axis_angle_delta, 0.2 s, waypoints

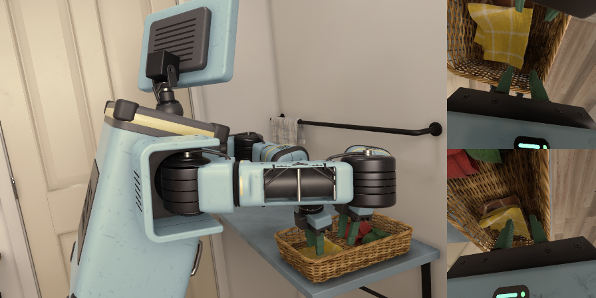R 517 -110 892, -17 17 -97, -6 -99 -16, 32. L 413 -109 891, 12 15 -98, -4 -99 -16, 32. Base. Camera -109 -891 1352, 35 92 -17, 92 -37 -13

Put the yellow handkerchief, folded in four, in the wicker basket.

right position: 0.2 0.0 1.1; rotation: -0.99 0.13 0.00 1.8
left position: -0.1 -0.1 1.0; rotation: -0.97 0.25 0.00 1.1
base: 0.0 0.0 0.0
